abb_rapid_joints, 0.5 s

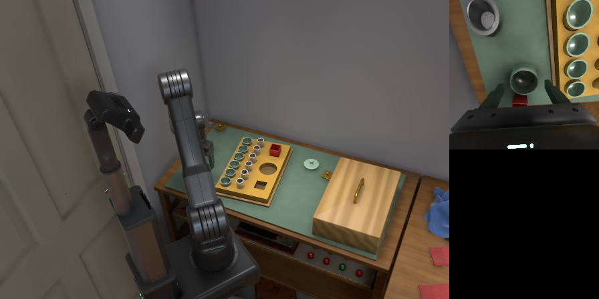R joints -76 47 92 0 40 43, 243 450 93, 0 1 -100, 54 -84 0, 86. Torso joints 493. Base. Camera -276 -917 1445, 31 68 -66, 87 -49 -9
MoveAbsJ [-75.5,47.0,92.2,-0.1,40.4,43.0], vmax, fine, tool0;
g_MoveTo 86.1;
Set_torso [492.5];
Set_base [0.0,0.0,0.0];

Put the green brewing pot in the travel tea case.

MoveAbsJ [-75.6,51.0,92.4,-0.1,36.2,43.1], vmax, fine, tool0;
Set_base [0.0,-0.2,0.0];
